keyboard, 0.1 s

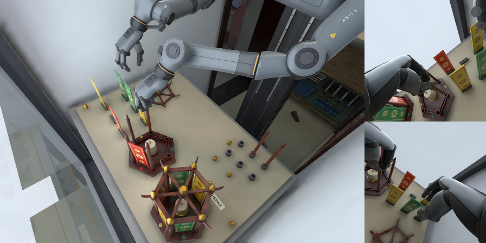R -178 482 645, 1 100 0, -80 1 -60, 34, tips 17 22 124, 26 72 125, 6 72 124, -13 41 67. L -109 526 474, -5 100 -2, 84 5 54, 2, tips 17 -37 123, 24 -56 125, 6 -54 124, -13 -42 57. Base. Camera 748, 3 79 61, 100 -4 0

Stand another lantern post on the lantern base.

L> f2 s1 x2
